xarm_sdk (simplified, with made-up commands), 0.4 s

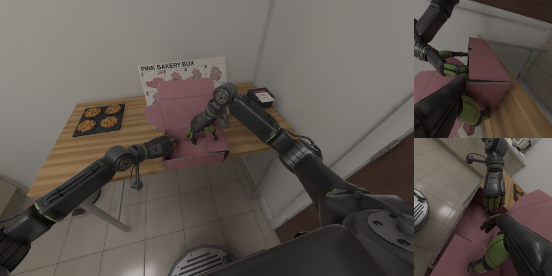R 512 -133 941, 4 -17 -98, 22 96 -16, 76, tips 16 -5 124, 23 86 126, 6 86 126, -10 40 66, -21 39 60. L 546 21 893, 67 -16 -72, 8 99 -14, 17, tips 15 -27 125, 21 -61 125, 4 -58 126, -13 -59 121, -28 -57 109. Base. Head -17 48. Camera 99 -23 1421, 64 -19 -74, -29 -96 0
right.set_servo_cartesian([512.3, -133.4, 941.0, -170.7, 4.3, 167.6])
right.set_gripper_position(670)
right.move_thumb(16.2, -4.8, 124.1)
right.move_index(23.4, 86.0, 125.7)
right.move_middle(6.1, 85.8, 125.7)
right.move_ring(-9.7, 40.3, 66.1)
right.move_little(-21.5, 38.9, 59.7)
left.set_servo_cartesian([546.5, 21.5, 892.9, -168.9, 42.6, -177.1])
left.set_gripper_position(152)
left.move_thumb(14.9, -27.3, 124.6)
left.move_index(20.9, -60.7, 125.2)
left.move_middle(3.8, -58.2, 125.8)
left.move_ring(-12.5, -59.0, 121.4)
left.move_little(-27.7, -57.0, 109.4)
base.move(0.0, 0.0, 0.0)
head.move(-16.6, 47.7)

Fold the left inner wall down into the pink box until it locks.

right.set_servo_cartesian([512.3, -133.6, 939.4, -171.2, 4.2, 167.6])
right.set_gripper_position(618)
right.move_thumb(16.2, 0.7, 124.1)
right.move_index(23.4, 85.4, 125.6)
right.move_middle(6.0, 85.9, 125.7)
right.move_little(-21.1, 39.2, 59.0)
left.set_servo_cartesian([547.1, 22.4, 892.5, -168.8, 42.5, -176.9])
left.set_gripper_position(0)
left.move_thumb(18.9, -63.2, 109.5)
left.move_index(19.9, -42.9, 118.1)
left.move_middle(4.8, -48.9, 120.4)
left.move_ring(-12.5, -54.9, 120.3)
left.move_little(-26.8, -54.0, 108.5)
